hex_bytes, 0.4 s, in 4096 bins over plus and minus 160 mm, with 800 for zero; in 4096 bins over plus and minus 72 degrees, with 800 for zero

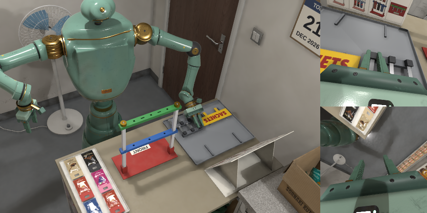R -516 1191 1043, 0 100 -1, -16 0 -99, 55. L 343 1505 1377, 43 51 -74, -86 -1 -51, 19. Base. Camera 1543, 5 70 71, 100 -7 0

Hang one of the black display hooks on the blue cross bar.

8008008008008008008009597F972D800800800FFD800800800
